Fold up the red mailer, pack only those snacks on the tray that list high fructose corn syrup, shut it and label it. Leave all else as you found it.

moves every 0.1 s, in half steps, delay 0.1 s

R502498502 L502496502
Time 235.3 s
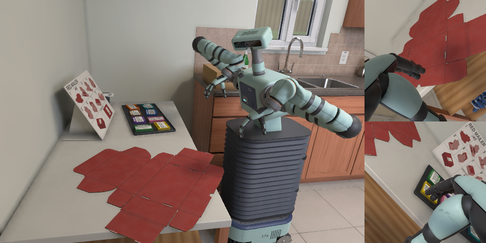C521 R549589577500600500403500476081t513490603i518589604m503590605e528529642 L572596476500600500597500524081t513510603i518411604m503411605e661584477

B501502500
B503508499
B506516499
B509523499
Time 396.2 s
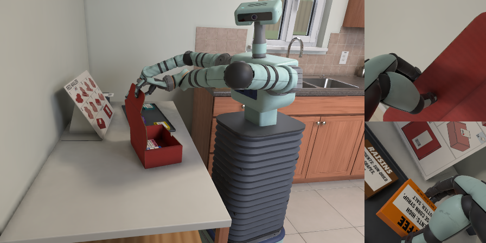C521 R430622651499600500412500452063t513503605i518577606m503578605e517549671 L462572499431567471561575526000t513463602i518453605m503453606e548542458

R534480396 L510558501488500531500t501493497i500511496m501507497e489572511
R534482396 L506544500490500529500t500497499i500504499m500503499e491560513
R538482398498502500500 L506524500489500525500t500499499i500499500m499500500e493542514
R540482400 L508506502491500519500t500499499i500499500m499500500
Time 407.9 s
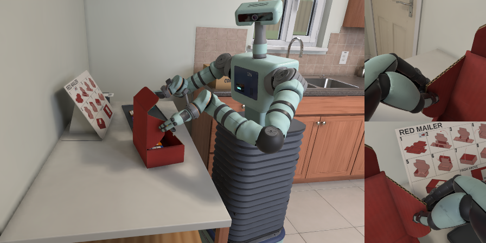C521 R462596539455560433417500556000t514537604i517548605m504546605e507602620 L486595481421560514518500598000t514467604i517456605m504457604e575598454

R528516472496534502500e560562402 L500518540500464504500e480588631
R529522480494526506500e559550439 L506524536501472510500e502564602
R532536494487512513500e552542495 L520538527501488520500e537550552
R530546504483500515500e548538535 L527548516499500524500e561540512
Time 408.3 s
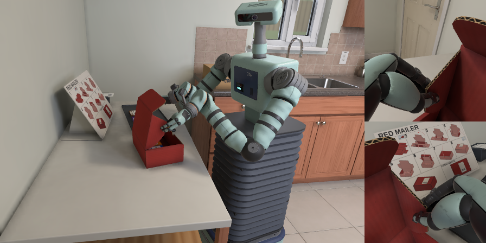C521 R467599536438554443432499573000t514536604i517549605m504547605e520614609 L488599487416554496495500600000t515467604i517455605m504457604e577614474

R527550508483492515500e545532551 L525550511499508524500e568532496
R517548511485486513500e536520562 L520548505501514520500e567520484
R509544516489482511500e524508569 L516544497501518516500e564508470
R507532512492482506500e513500555 L512530497501516510500e546500471
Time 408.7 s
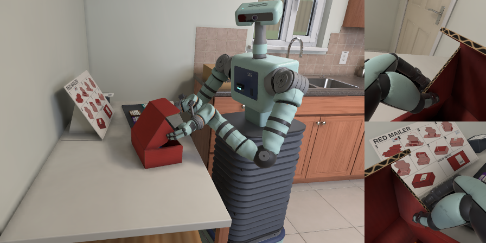C521 R472608539436538434428499570000t514536604i518548605m504548606e528619621 L494609488408539500500501600000t515467604i518455605m504456605e592619471

R504516504 L506516502502510504500
hold
hold
hold
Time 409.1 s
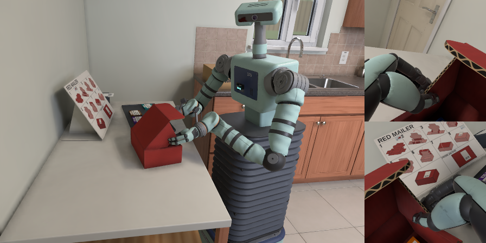C521 R472611540437535430425499566000t514536604i518548605m504548606e529619624 L495611487406535504504501600000t515468604i518456605m504456605e594619470

R500498500500500500500t500519492
hold
hold
Lt499482493
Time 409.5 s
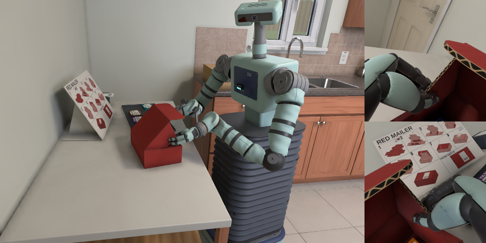C521 R472611540436534431426498568000t514536604i518548605m504548606e529619623 L495611487406535504504501600000t515468604i518456605m504456605e594619470

R500498500500500500500
hold
hold
hold
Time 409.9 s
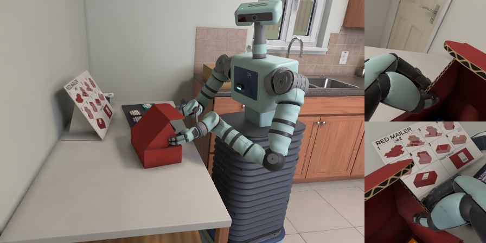C521 R472611540435534432427498569000t513535604i518548605m504547605e530619622 L495611487406535504504501600000t515468604i518456605m504456605e594619470

Rt500513495i500491497m500495498
Rt500504499i500497499m500498499
Rt500499500i500501500m500501500
Rt500499500i499501500m500502500
Rt500499500i500502500m500502500
Rt500499500i500503500m500503500
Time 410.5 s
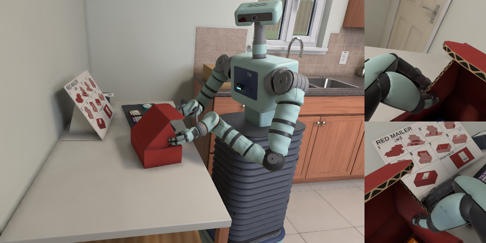C521 R472611540436534432427498568004t513533605i517550605m504549605e530619623 L495611487407535504504501600000t515468604i518456605m504456605e594619470

Rt500492499i500507500m500506500
Rt500487499i500510500m500508500
Rt500489499i500506500m500505500
Rt500495500i500501500
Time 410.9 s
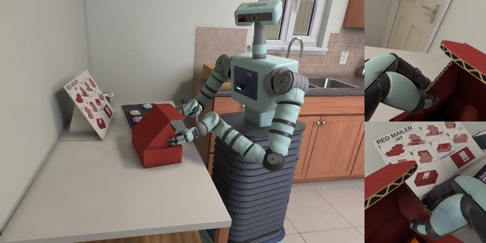C521 R472611540436535431426498568023t513522604i518559605m504556605e529619623 L495611487407535504504500600000t514468604i518456605m504456605e594619470

hold
R504500498500496498500 Lt498482493i499510496
R506502496500492496500e504502506
hold
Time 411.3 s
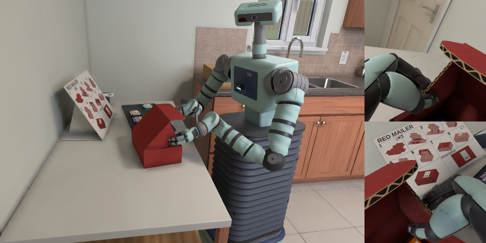C521 R473611540439535429424499565023t513521604i518557605m504557606e530619624 L495611487407535504504500600000t514468604i517456605m504456605e594619470

R508500504500498498500
R529504512e538518506
R544506526t500497500i500503500m499504500e569528514
R527500555e572522534
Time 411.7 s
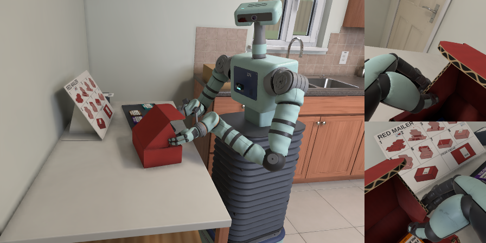C521 R478613543440536429424500565024t513521604i518558605m504558606e538623626 L495611487407535504504500600000t514468604i517456605m504456605e594619470

R504490570502498500500i500503500e561510549
R493476548510488495500t500493500i500507500m500507500e532502530
R491464519516478491500t500488500i500512500m500512500e491494513
R494460504519474489500t500484500i500516500m500516500
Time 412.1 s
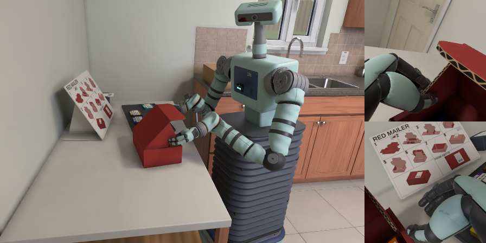C521 R478609553448543426418499557040t513514605i518566605m503566606e544623633 L495611487407535504505500600000t513467604i517456605m504456605e594619469

R494460500521472489500t500484500i500515500m500515500
R494458502521470489500
R494458502521472487500e440472501
R496458500521472487500
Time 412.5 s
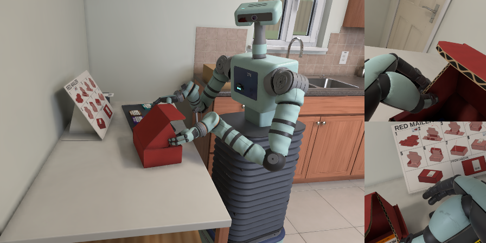C521 R477601553469559426408499538070t513498605i518580605m503580606e533619634 L495611487407535504505500600000t513468604i517456605m504456605e594619469

R496458500519472487500
R496458500519472487500
R496460496521470489500e433456492
R497462490521470489500e426442500
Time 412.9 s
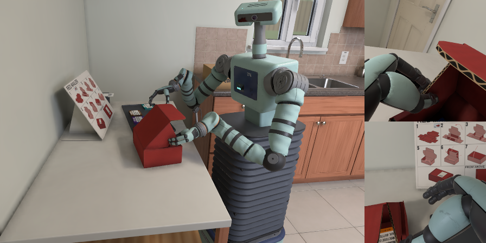C521 R476593553491572432402504517071t513498604i518581605m503581606e519611631 L495612487407535504505500600000t513468604i517456605m504456605e594619469

R497466486521472487500e428434498
R499468478521472487500
R502470468521472487500
R505478454521472487500 L500500502
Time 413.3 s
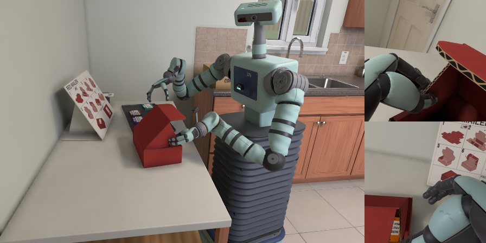C521 R476586548512583445401512497071t513498604i518581605m503581606e505597629 L495612487407535504505500600000t513468604i517456605m504456605e594619469

R509484439519472487500
R510486431519472487500
R512488423519472489500e469456422
R511490421519472489500e477460413
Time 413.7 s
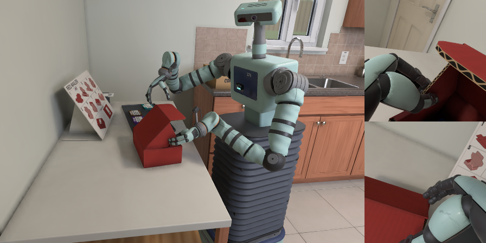C521 R478584534530588463405523479071t513498604i518581605m503581606e495585615 L495611487407535504505500600000t513468604i517456605m504456605e594619469

R515498421519472489500m500501500e487464413
R520522423519472489500t500505501i500497501m500499500e501484416
R522542433516476493500t500502500i500499500m500498500
R522538463505488510500t500504500i500497500m500499499
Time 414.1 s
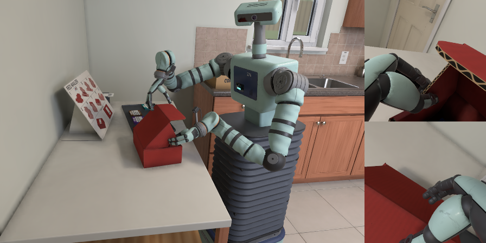C521 R482589518543589484413535464067t513500605i518579606m503580606e495580597 L495612487407535504505500600000t513468604i517456605m504456605e594619469

R516522491493496524500t500509501i500495501m500498500
R510514503488500529500t500501500i500500499m500499500
R506512504488500529500t500498499i500502499
R504512502490500527500t500502500i500500499m500499500
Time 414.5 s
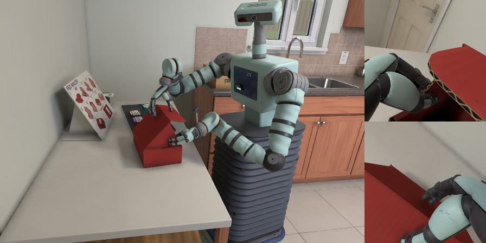C521 R484593517525595479409515461063t514502605i518577605m503579605e498588599 L495612487407535504505500600000t513467604i517456605m504456605e594619469

R502512500489500525500t500510500i500494501m500496500e521538511
R500512500489500525500t500518500i500489501m500493500e521536513
R498512500489500525500t500513500i500493501m500495500
R496512500489500523500t500505500i500500499m500499500
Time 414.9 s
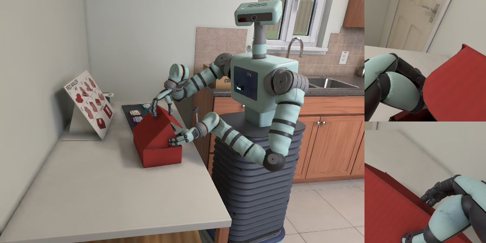C521 R483595517507596472408495460050t513508605i518569606m503573605e502595602 L495612487407535505505500600000t513467604i517456605m504456605e594619469

R494512498491502521500t500497499i500503499m501500500
R494512496491502519500t500502500i500500499m500498500
R494512496489500519500t500506500i500497500m500497500
R494512498489500519500
